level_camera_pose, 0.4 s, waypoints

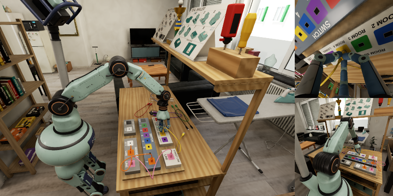R 113 685 734, 2 95 -30, 82 16 56, 3, tips 0 -13 145, 4 2 142, -10 6 145. Base. Camera 1580, 0 50 87, 100 0 0
R528671433502595470582516556003t500500500i500500500m500500500 B500500500

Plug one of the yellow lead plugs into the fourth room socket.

R528672434502596472581515556010t498522486i489494492m524479478
